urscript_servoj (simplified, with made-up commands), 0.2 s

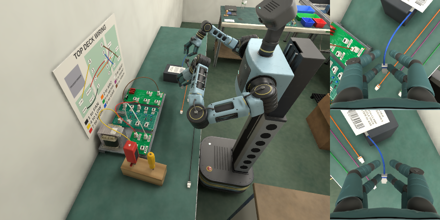R joints -15 54 37 121 76 -90 42, 427 -402 122, 47 25 -84, 78 -56 27, 18, tips 18 -17 131, 19 17 131, -19 10 130, -19 -14 130. L joints 65 17 -70 118 46 -96 118, 432 -53 122, 45 -25 -86, -79 -56 -25, 16, tips 19 16 131, 19 -16 130, -19 -13 131, -19 11 130. Torso joints 663. Base. Camera 371 840 822, 13 -67 -73, -98 -18 0
right: servoj([-0.2700, 0.9432, 0.6430, 2.1200, 1.3321, -1.5694, 0.7408])
right: rq_move(214)
right: set_thumb([0.018, -0.017, 0.131])
right: set_index([0.019, 0.017, 0.131])
right: set_middle([-0.019, 0.010, 0.130])
right: set_ring([-0.019, -0.014, 0.130])
left: servoj([1.1399, 0.2950, -1.2139, 2.0508, 0.7974, -1.6747, 2.0621])
left: rq_move(217)
left: set_thumb([0.019, 0.016, 0.131])
left: set_index([0.019, -0.016, 0.130])
left: set_middle([-0.019, -0.013, 0.131])
left: set_ring([-0.019, 0.011, 0.130])
set_torso([0.663])
set_base([0.000, 0.000, 0.0000])

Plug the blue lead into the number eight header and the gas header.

right: servoj([-0.2118, 0.8300, 0.5649, 2.2558, 1.2071, -1.4416, 0.9931])
right: set_index([0.019, 0.018, 0.132])
right: set_middle([-0.019, -0.031, 0.097])
right: set_ring([-0.019, 0.027, 0.099])
left: servoj([1.1026, 0.4092, -1.1850, 2.1567, 0.6458, -1.6405, 2.2092])
left: set_middle([-0.019, 0.030, 0.097])
left: set_ring([-0.019, -0.030, 0.098])
set_base([0.000, 0.000, 0.0003])
